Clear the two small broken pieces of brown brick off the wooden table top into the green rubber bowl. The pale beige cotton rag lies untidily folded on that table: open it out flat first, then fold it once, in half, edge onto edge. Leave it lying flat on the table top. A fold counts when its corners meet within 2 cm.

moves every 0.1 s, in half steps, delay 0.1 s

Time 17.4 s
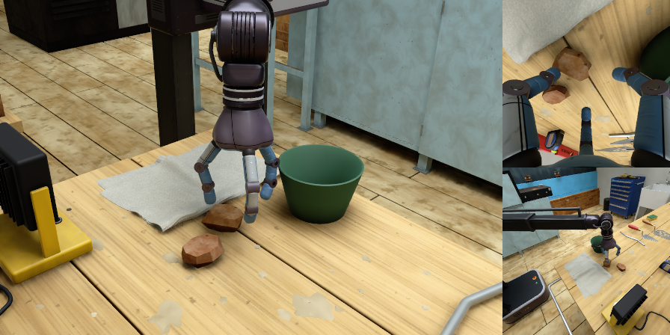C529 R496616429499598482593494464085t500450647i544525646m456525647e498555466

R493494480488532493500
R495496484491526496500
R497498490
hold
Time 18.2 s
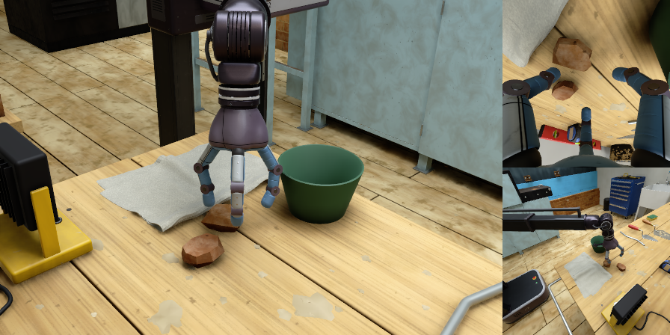C529 R495615426499597476587489451085t500450647i544525646m456525647e497555466

hold
R491504516507502500500t500505500i495498500m504498500
R482506531514506498500
R473508543521508498500t500505500i496497500m504498500
R475508544521508498500t500505500i496497500m504497500
R483506530516506499500t500503499m503498499
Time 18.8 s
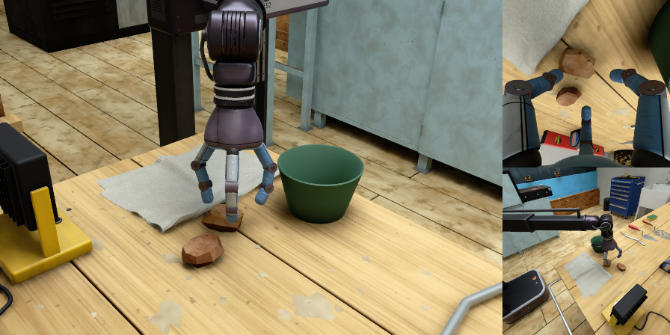C529 R492616431499599484585492448075t500455647i540523646m460523647e493555466

Rt500510498i488493498m512493497
R496500505t500502500i498499500m503499500
Rt500498501m499501501
Rt500496501
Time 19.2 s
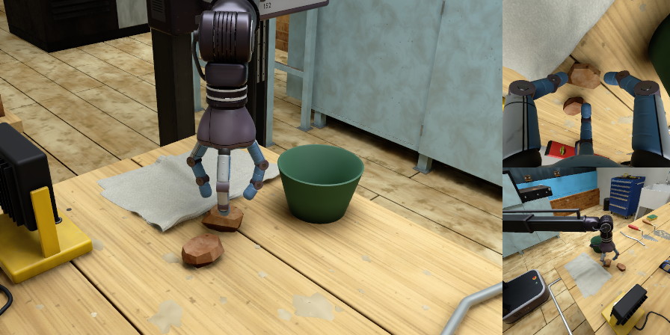C529 R490617434499599489584495446061t500461646i533519646m467519646e492555466

hold
Ri501501500
hold
R500504500
R500516500e500518500
R500534500e500534500
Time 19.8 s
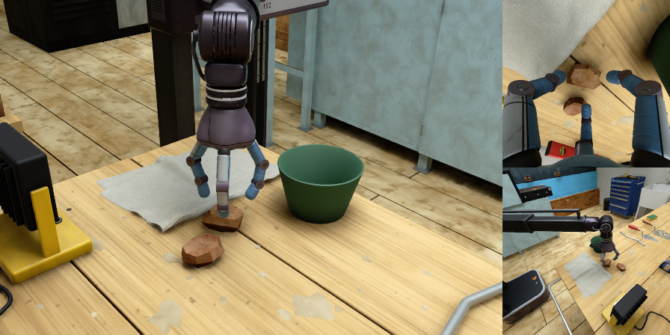C529 R490617434499599489584495446067t500458647i536521646m464521647e492556466

R500546500e500548500
R500548500e500548500
R500536500e500536500
hold
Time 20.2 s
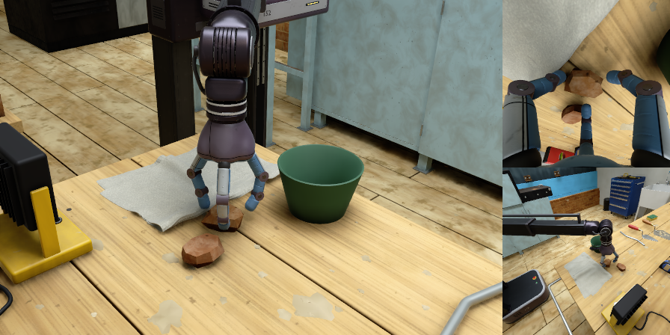C529 R490625434499599489584495446067t500458647i536521646m464521647e492563466

hold
hold
hold
Rt500506500i496497500m505497500
Rt500512500i491494500m510494500
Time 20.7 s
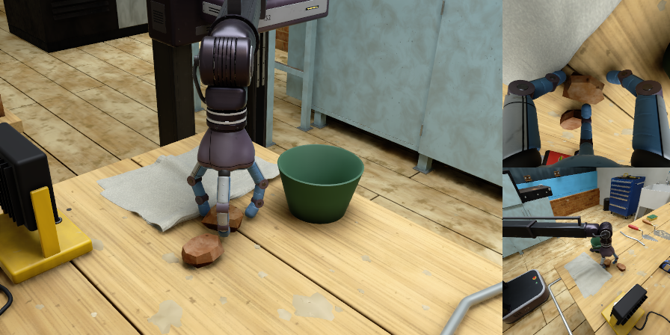C529 R490625434499599489584495446065t500460647i535520646m465520647e492564466

Rt500512500i490494500m511494500
Rt500499500i490494500m511494500
Rt500501499i498499500m501499499
Rt500508497i493497497m508495496
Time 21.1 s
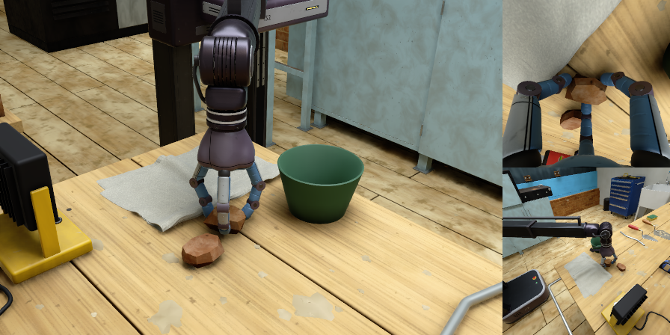C529 R490625434499599489584495446049t500466647i528515647m472516648e492564466

Rt500515496i485493494m516492493
Rt500517494i480490491m521489491
Rt500515495m520488491
Ri482491493m520487491
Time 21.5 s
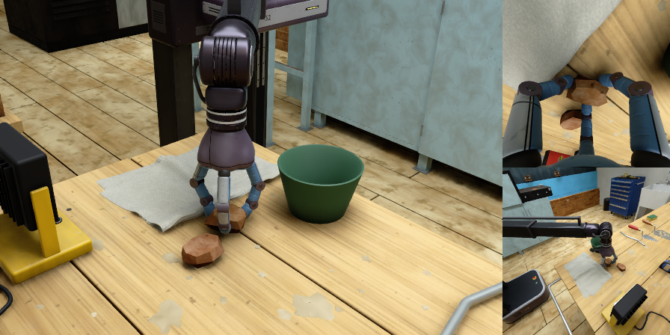C529 R490625434499599489584495446044t500471646i526514645m473517646e492564466

Ri483492493
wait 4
Ri482493494
hold
hold
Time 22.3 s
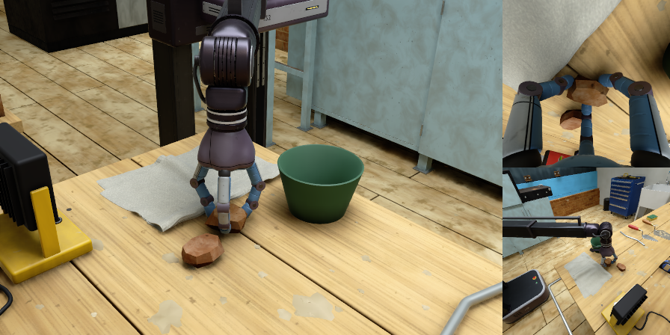C529 R490625434499599489584495446044t500471646i526514646m473516646e492564466

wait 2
R500496500i482494493m521487491
R500484500e500484500
R500466500e500466500
R502448501e500452503
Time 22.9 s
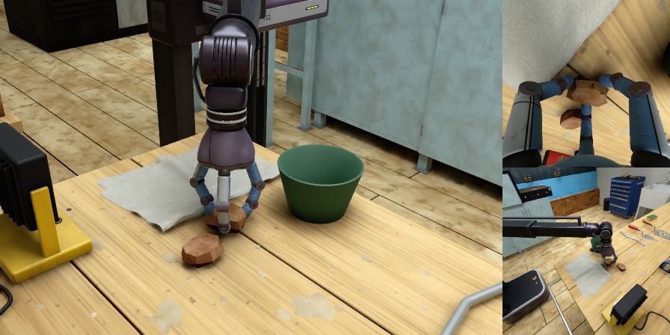C529 R490624434499599489584495446043t500472646i525515646m473516646e492562466

R502432501e500444503
R502428501e502442504
R500428500e500442503
R500428500m522489491e499442502
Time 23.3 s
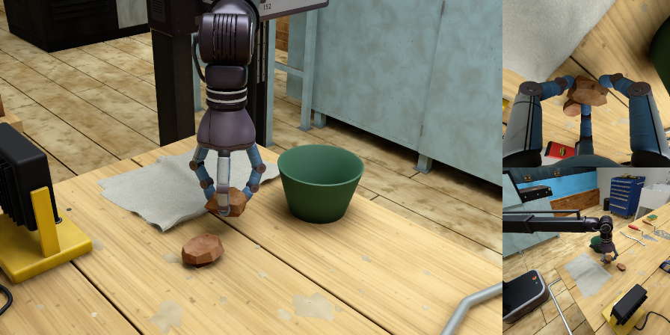C529 R490614434499599489584495446043t500472646i525515646m472515646e493552466

R500428500e500442500
R500436500e498442499
R500448500e500450497
hold
